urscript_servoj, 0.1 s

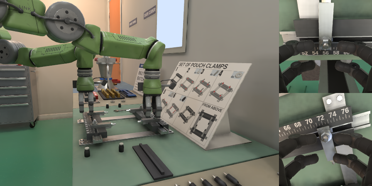R joints -13 18 53 15 32 -104 150, 598 -79 56, 0 0 -100, -25 -97 0, 24, tips 19 -20 131, 18 20 130, -18 20 130, -18 -20 130. L joints -23 -43 73 69 138 122 -112, 368 78 54, 0 0 -100, -5 -100 0, 32, tips 18 24 131, 18 -24 130, -18 -24 130, -18 24 130. Torso joints 762. Base. Camera 323 -712 273, 33 93 -18, 94 -33 1
servoj([-0.2281, 0.3167, 0.9196, 0.2669, 0.5655, -1.8099, 2.6218]) # right
rq_move(207) # right
set_thumb([0.019, -0.020, 0.131]) # right
set_index([0.018, 0.020, 0.130]) # right
set_middle([-0.018, 0.020, 0.130]) # right
set_ring([-0.018, -0.020, 0.130]) # right
servoj([-0.4014, -0.7583, 1.2735, 1.2050, 2.4073, 2.1251, -1.9467]) # left
rq_move(191) # left
set_thumb([0.018, 0.024, 0.131]) # left
set_index([0.018, -0.024, 0.130]) # left
set_middle([-0.018, -0.024, 0.130]) # left
set_ring([-0.018, 0.024, 0.130]) # left
set_torso([0.762])
set_base([0.000, 0.000, 0.0000])

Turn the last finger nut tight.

servoj([-0.2236, 0.3075, 0.9175, 0.2848, 0.5703, -1.8204, 2.4914]) # right
rq_move(215) # right
set_thumb([0.019, -0.021, 0.131]) # right
set_index([0.018, 0.019, 0.130]) # right
set_middle([-0.018, 0.019, 0.130]) # right
set_ring([-0.018, -0.019, 0.130]) # right
rq_move(190) # left
set_middle([-0.018, -0.023, 0.131]) # left
